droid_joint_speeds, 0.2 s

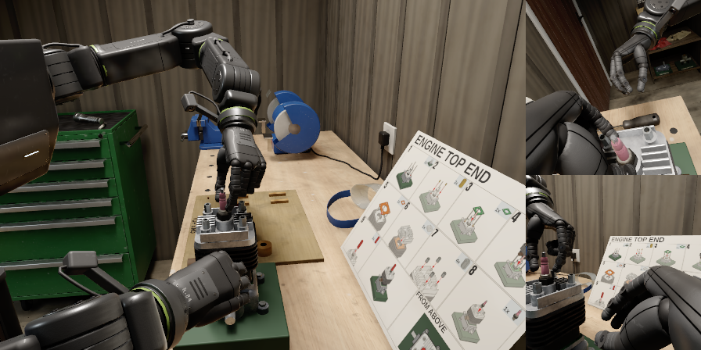R joints 36 55 -48 106 119 -35 -15, 482 -98 175, -18 76 -63, 79 49 36, 11, tips 13 27 105, 18 51 105, 3 51 105, -10 52 102, -23 53 92. L joints 105 46 -111 111 112 -36 7, 460 46 217, -26 -23 -94, -60 80 -3, 17, tips 13 -19 104, 12 -60 105, 6 -36 63, -8 -34 55, -18 -33 50. Torso joints 811. Base. Camera 625 -479 462, -18 92 -35, 98 18 -4

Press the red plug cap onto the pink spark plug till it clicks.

[0.00, 0.00, 0.00, -0.01, 0.00, 0.00, 0.00, 0.87, 0.000, 0.000, 0.000, 0.000, 0.000, 0.000, 0.000, 0.000, 0.000, 0.000, 0.000, 0.000, 0.000, 0.000, 0.000, 0.23, 0.01, 0.07, -0.02, 0.24, -0.19, -0.01, 0.79, 0.000, 0.000, 0.000, 0.000, 0.000, 0.000, 0.000, 0.000, 0.000, 0.000, 0.000, 0.000, 0.000, 0.000, 0.000, 0.000, 0.000, 0.000, 0.00]
